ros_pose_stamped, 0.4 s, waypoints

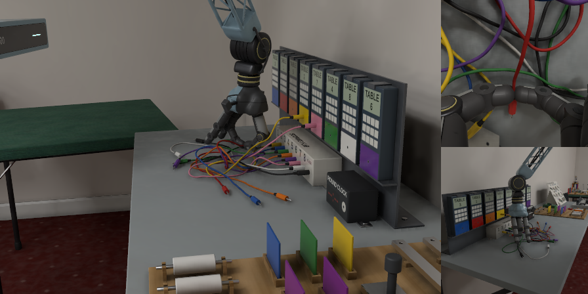R 706 186 24, -7 6 -100, -76 64 9, 0, tips 0 -12 157, 30 110 169, 0 9 159, -30 113 166. Base. Camera 704 -1193 411, -5 96 -27, 100 4 -3
pose: {position: {x: 0.7058, y: 0.1862, z: 0.0237}, orientation: {x: 0.424, y: -0.905, z: -0.042, w: 0.020}}
gripper: {position: 0.0000}
thumb: {thumb_x: 0.0000, thumb_y: -0.0124, thumb_z: 0.1566}
index: {index_x: 0.0303, index_y: 0.1096, index_z: 0.1692}
middle: {middle_x: 0.0000, middle_y: 0.0087, middle_z: 0.1593}
ring: {ring_x: -0.0303, ring_y: 0.1131, ring_z: 0.1662}
base: {forward: 0.0000, left: 0.0000, turn_left: 0.000}

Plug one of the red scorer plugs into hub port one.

pose: {position: {x: 0.7040, y: 0.1843, z: 0.0391}, orientation: {x: 0.423, y: -0.903, z: -0.064, w: 0.027}}
thumb: {thumb_x: 0.0000, thumb_y: 0.0043, thumb_z: 0.1453}
index: {index_x: 0.0303, index_y: 0.1049, index_z: 0.1719}
middle: {middle_x: 0.0000, middle_y: -0.0191, middle_z: 0.1379}
ring: {ring_x: -0.0303, ring_y: 0.1007, ring_z: 0.1736}
base: {forward: 0.0001, left: 0.0000, turn_left: 0.000}
